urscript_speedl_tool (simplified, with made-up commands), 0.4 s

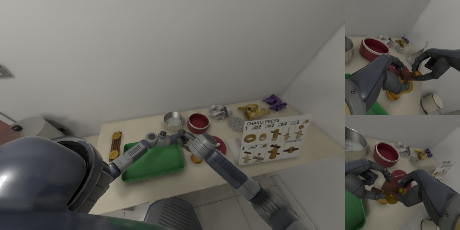R 159 586 282, -1 100 0, 61 0 79, 18, tips 16 31 124, 24 62 124, 6 66 125, -10 43 56, -22 42 51. L 116 609 307, 83 30 -47, -49 0 -87, 39, tips 15 -20 124, 24 -74 125, 6 -74 125, -10 -40 66, -22 -39 60. Base. Head 20 49. Camera 760, 0 75 66, 100 0 0

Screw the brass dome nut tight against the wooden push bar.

right: speedl(in_tool([0.001, -0.001, 0.001, -0.01, 0.00, 0.40]), a=5)
right: rq_move(245)
right: set_thumb([0.000, -0.003, 0.000])
right: set_index([-0.002, 0.002, 0.000])
right: set_middle([0.000, 0.000, 0.000])
right: set_ring([0.000, 0.000, 0.000])
right: set_little([0.000, 0.000, 0.000])
left: speedl(in_tool([-0.001, 0.000, -0.001, 0.00, 0.00, 0.00]), a=5)
left: rq_move(149)
left: set_thumb([0.000, 0.000, 0.000])
left: set_index([0.000, 0.000, 0.000])
left: set_middle([0.000, 0.000, 0.000])
left: set_ring([0.000, 0.000, 0.000])
left: set_little([0.000, 0.000, 0.000])
set_base([0.000, 0.000, 0.000])
set_head([0.00, 0.00])
